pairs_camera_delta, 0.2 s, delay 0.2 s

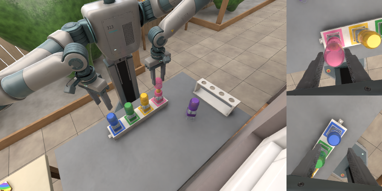R -186 42 606, 10 63 77, -87 -32 38, 63. L 87 -87 750, 10 64 76, -85 45 -26, 49. Base. Camera 760, -10 -64 -76

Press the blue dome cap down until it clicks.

R: rotation rx=+0.0 ry=-0.1 rz=+0.0 | L: position x=+4 y=+16 z=+18 grip=-2 | base forward=+0 left=+0 turn_left=+0.0
